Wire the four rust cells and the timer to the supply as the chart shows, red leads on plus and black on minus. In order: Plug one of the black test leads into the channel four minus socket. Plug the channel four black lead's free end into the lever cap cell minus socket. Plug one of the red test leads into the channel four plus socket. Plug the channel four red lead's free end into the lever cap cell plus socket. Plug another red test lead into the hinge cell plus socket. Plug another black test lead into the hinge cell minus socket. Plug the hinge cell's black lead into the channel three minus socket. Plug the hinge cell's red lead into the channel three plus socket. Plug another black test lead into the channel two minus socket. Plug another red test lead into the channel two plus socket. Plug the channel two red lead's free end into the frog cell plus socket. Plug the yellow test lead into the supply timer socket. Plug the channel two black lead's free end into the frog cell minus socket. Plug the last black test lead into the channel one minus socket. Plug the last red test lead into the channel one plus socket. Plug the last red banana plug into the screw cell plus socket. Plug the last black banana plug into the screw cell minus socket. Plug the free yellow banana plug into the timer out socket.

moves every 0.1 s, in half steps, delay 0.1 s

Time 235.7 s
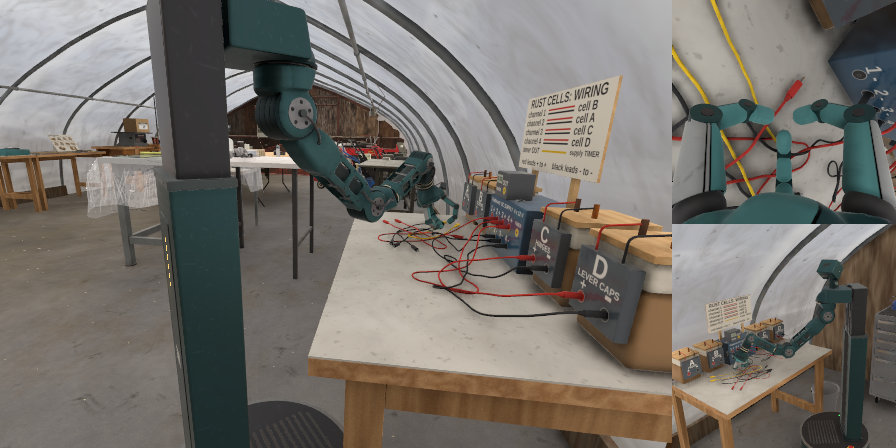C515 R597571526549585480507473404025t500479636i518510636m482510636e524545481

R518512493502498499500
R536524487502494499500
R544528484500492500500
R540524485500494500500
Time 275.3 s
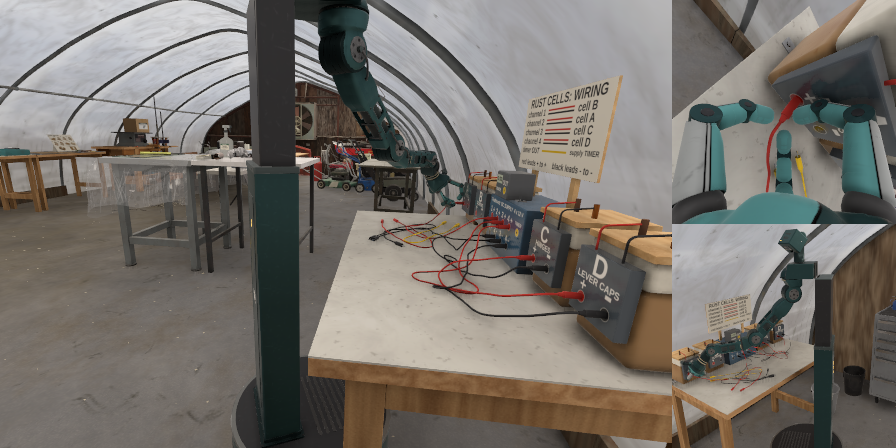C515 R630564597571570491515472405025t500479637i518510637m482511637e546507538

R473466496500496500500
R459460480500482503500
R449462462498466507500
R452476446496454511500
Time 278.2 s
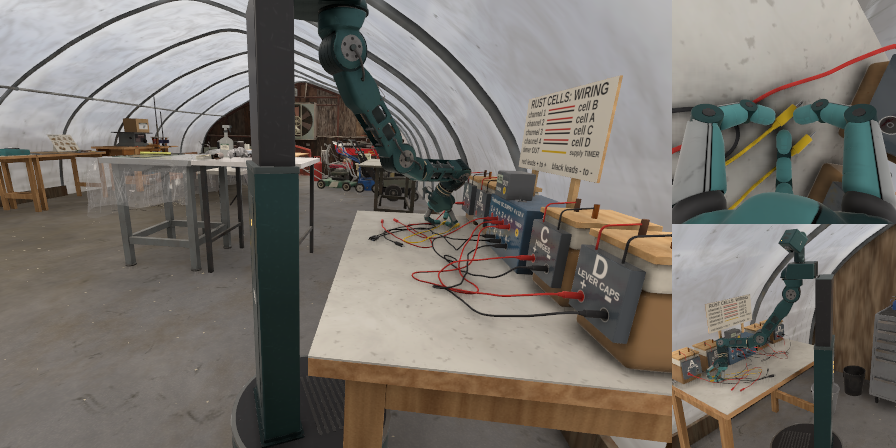C515 R611580572531585543595473484025t500480636i518510636m482511637e551514517

Rt500505500i496498500m504498500
hold
Rt500504500i496497500m504498500
Rt500504500i496497500m504498500
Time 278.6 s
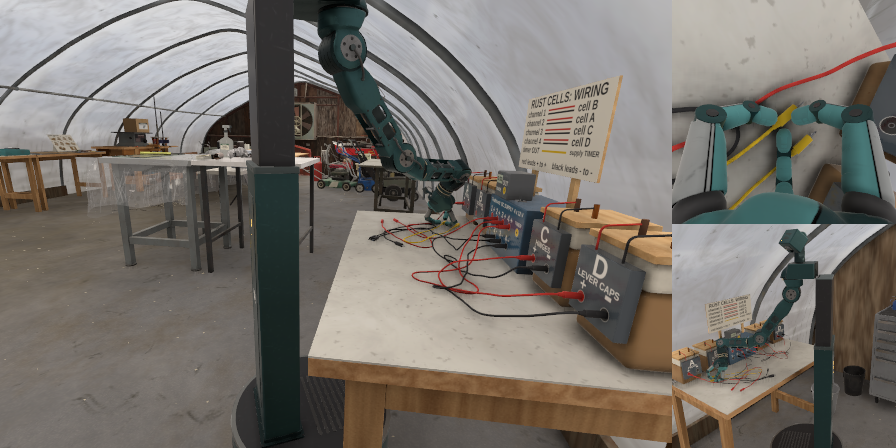C515 R611580572531585543595474484019t500483636i515509637m484509636e551514517

Ri496497500m504498500
R502510499t500504500i496497500m504498500
Rt500504500i499500500m504498500
Rt500501500i498499499m502499499
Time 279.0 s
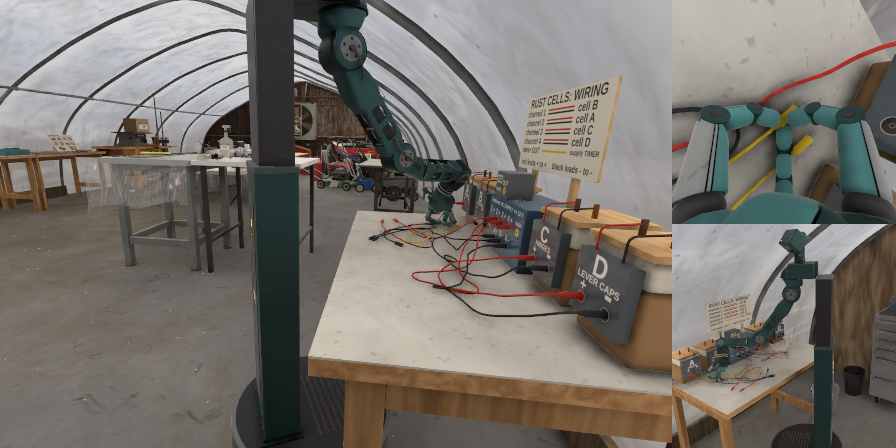C515 R611580572531585543595474484011t500486636i512507637m488507637e551514517

Rt500503498i494497497m506497496
R502508499t500504497i493496496m506496495
R502498499i495497497m505497496
R502486499i496498498m506497496
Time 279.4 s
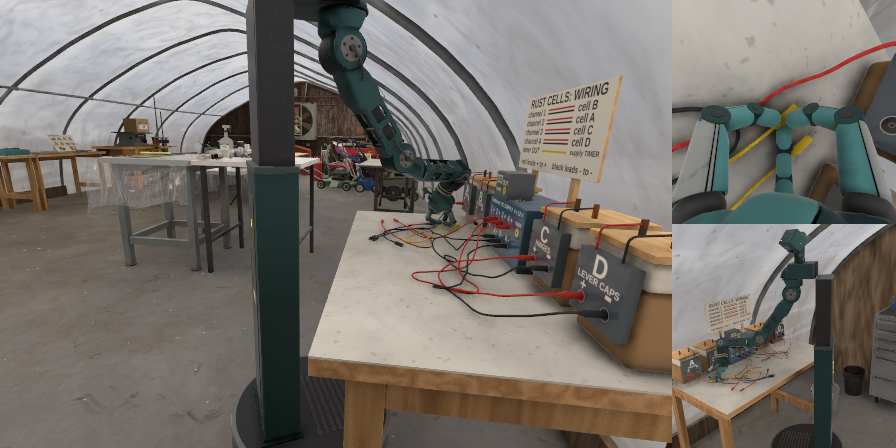C515 R611580572531585543595474484009t500486637i509505635m488507637e551514517

R500470500505500496500i498499499
R499458498512500492500t500504498i498499499m506497496
R499458498513500491500t500504498i497498499m506497496
R499464498509500492500t500505497i496498498m507496495
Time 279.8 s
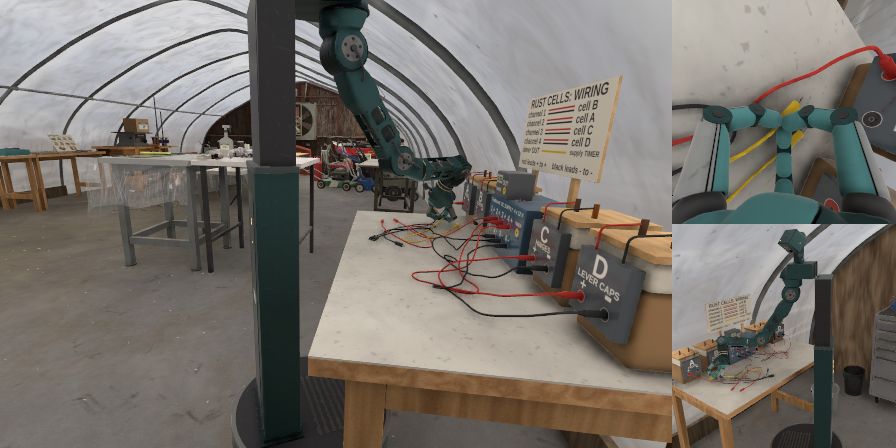C515 R611574572533582546594472482003t500488636i506503633m490506636e548517515

R498480501505500496500
hold
Rt500505497
hold
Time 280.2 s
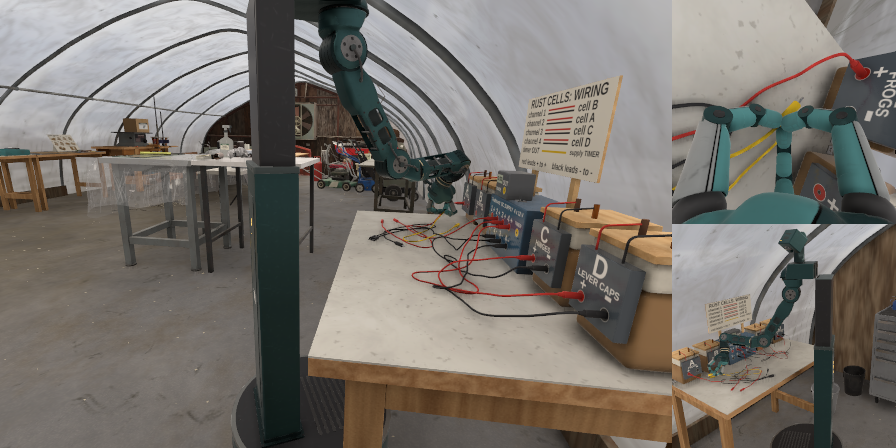C515 R611569572536579550593469481002t500489636i505503633m490506636e546518513

R497496497
R491482487500502500500
R479470473500506500500
R460466450500512497500
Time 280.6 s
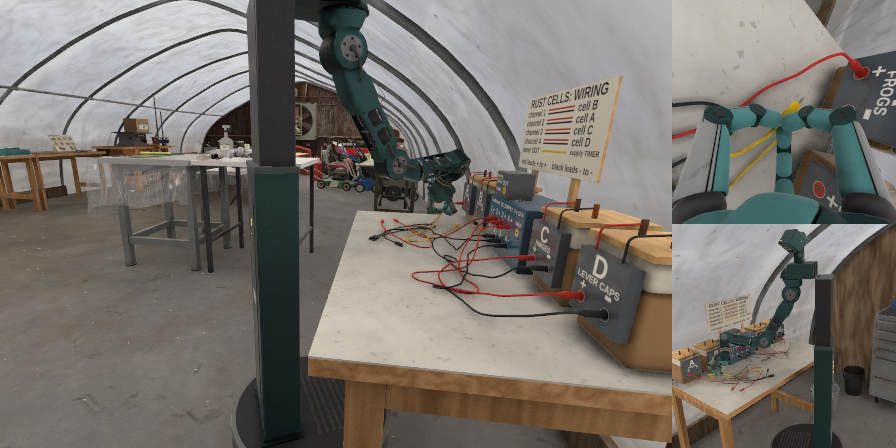C515 R610567571536579550593469481002t500489636i505503633m490506636e545519513

R444468425499518496500i496498498m508495495
R445468405500524494500t500506496i495497497m509495494
R457466394501530492500t500507495i494496496m510494493
R473468389502536490500t500508495m511494492
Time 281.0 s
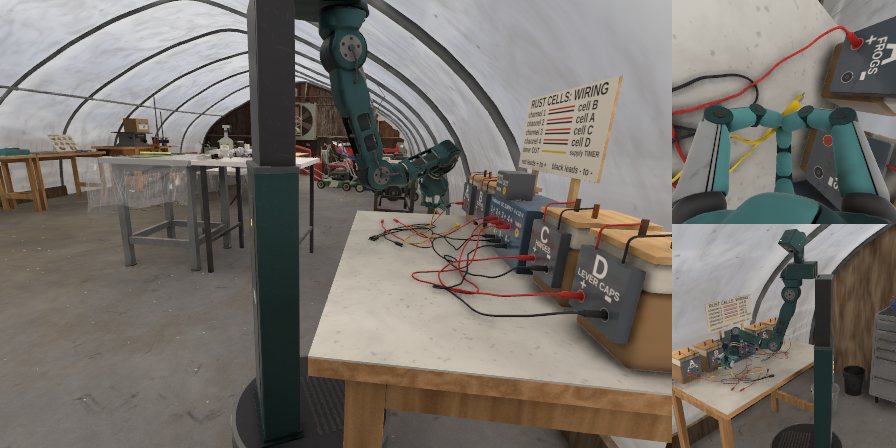C515 R600560556545578544589466469002t500489636i505503633m491505636e530527504

R482468386501538489500i493496496
R486470385499540490500
R486472385499540490500
R485478384498540491500
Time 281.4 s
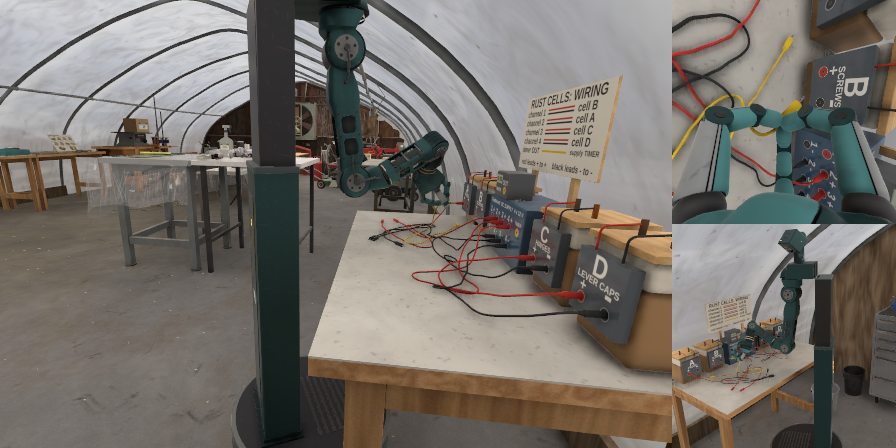C515 R596552530561573530574461445002t500489637i505503634m491505637e514531496

R485484384495538491500
R487490383494538492500
R488494381493538495500
R488498381493536495500
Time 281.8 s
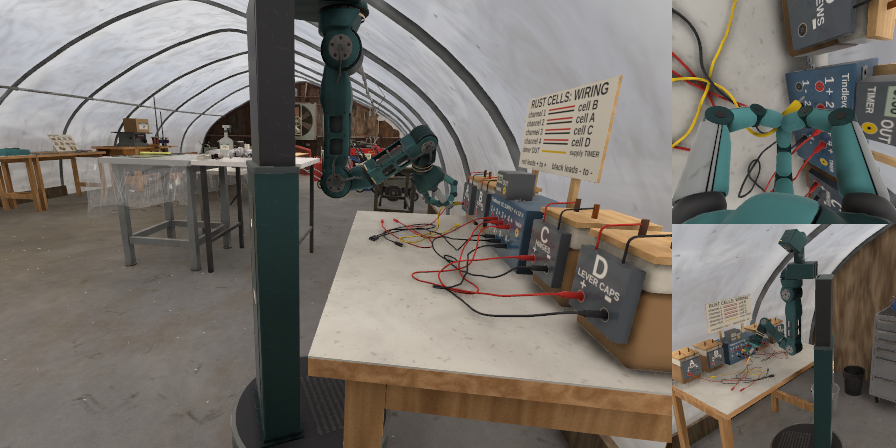C515 R592548504571569510553455428002t500489637i505503634m491505637e503531496

R490500380492534497500
R501502381493532498500
R518506385493530501500
R534520395494524505500
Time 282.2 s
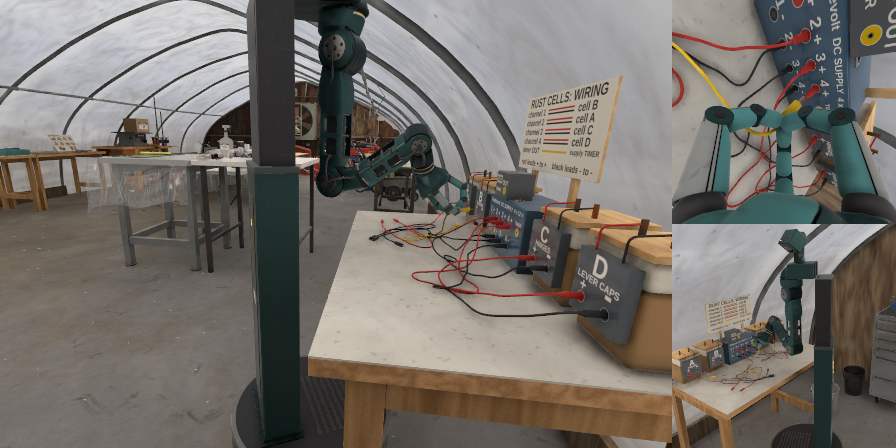C515 R591548478573567489533451419002t500489637i505503634m491505637e502531497

R545532411496516511500
R550534444498508510500
R550532476500504506500
R536518496500502503500
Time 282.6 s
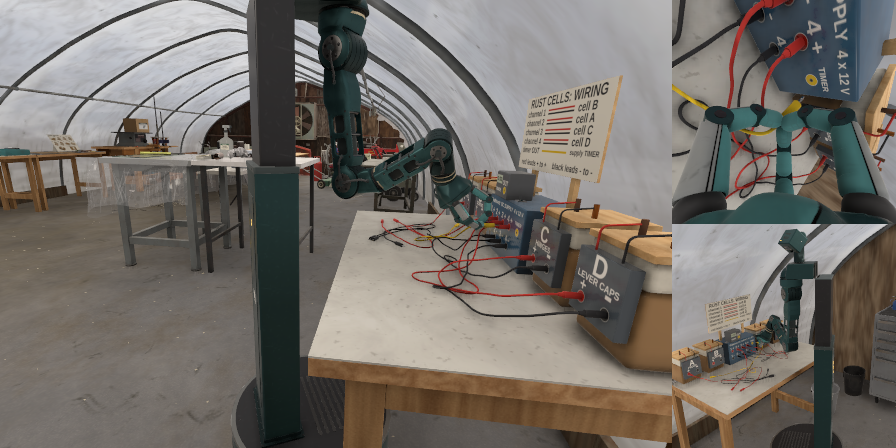C515 R600554459567571478525451417002t500489637i505503634m491505637e514530490

R518504500
R507500499i494497496m510494492
R504500499t500506496i495497497m509495494
hold
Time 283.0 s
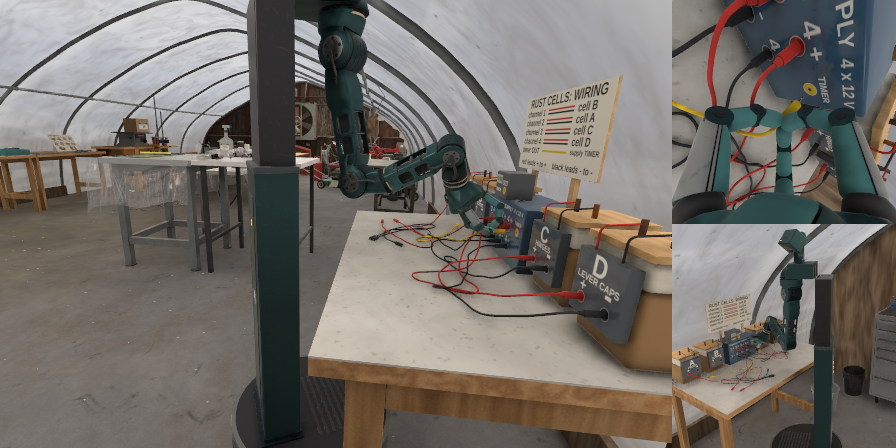C515 R605556458566572478525451417002t500489637i505503634m491505637e518530488

hold
hold
R510500499
R519500497
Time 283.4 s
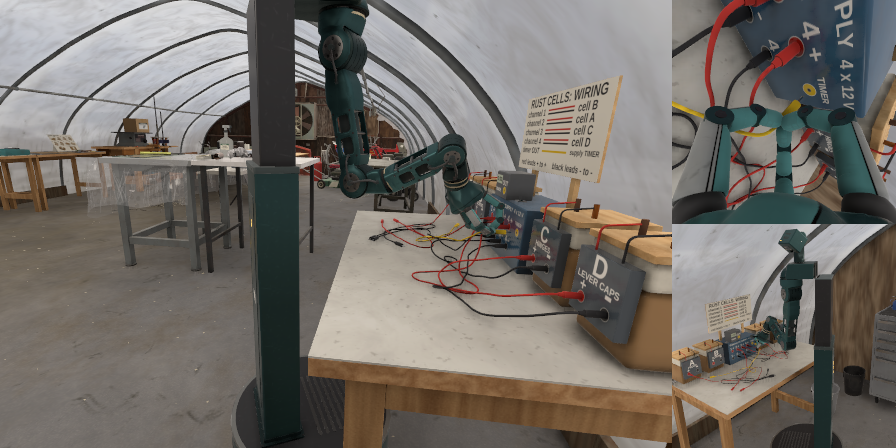C515 R605556458566572478525451417002t500489637i505503634m491505637e519530488

R519500497
R514502498
R512500498
R512498498
